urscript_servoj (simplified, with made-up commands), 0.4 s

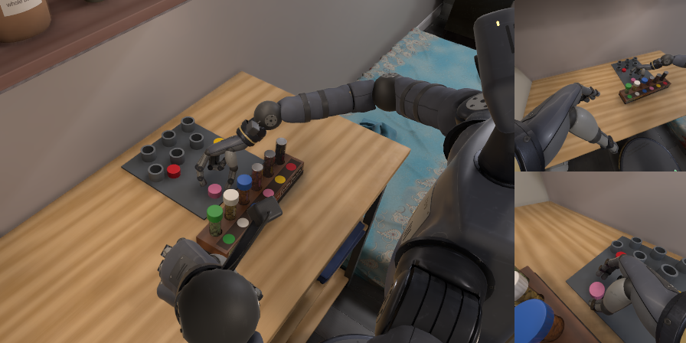R joints 57 41 -74 84 83 -35 26, 600 -98 43, -16 53 -84, 96 29 0, 48, tips 14 15 125, 24 78 126, 7 78 126, -10 40 66, -21 39 60. L joints 2 73 44 132 110 -92 50, 334 285 363, -12 -50 -86, -99 10 8, 96, tips 15 12 123, 21 -106 124, 4 -106 125, -13 -107 122, -28 -104 102. Torso joints 690. Base. Camera 144 569 907, 32 -63 -71, -87 -50 5
right: servoj([1.0009, 0.7232, -1.2953, 1.4634, 1.4478, -0.6029, 0.4512])
right: rq_move(129)
right: set_thumb([0.014, 0.015, 0.125])
right: set_index([0.024, 0.078, 0.126])
right: set_middle([0.007, 0.078, 0.126])
right: set_ring([-0.010, 0.040, 0.066])
right: set_little([-0.021, 0.039, 0.060])
left: servoj([0.0373, 1.2786, 0.7617, 2.3126, 1.9119, -1.6005, 0.8705])
left: rq_move(0)
left: set_thumb([0.015, 0.012, 0.123])
left: set_index([0.021, -0.106, 0.124])
left: set_middle([0.004, -0.106, 0.125])
left: set_ring([-0.013, -0.107, 0.122])
left: set_little([-0.028, -0.104, 0.102])
set_torso([0.690])
set_base([0.000, 0.000, 0.0000])

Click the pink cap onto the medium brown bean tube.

right: servoj([0.9761, 0.7096, -1.2954, 1.4360, 1.4476, -0.5789, 0.4252])
right: rq_move(128)
right: set_thumb([0.015, 0.015, 0.125])
right: set_middle([0.007, 0.079, 0.126])
right: set_ring([-0.010, 0.041, 0.066])
set_base([0.000, 0.000, 0.0003])
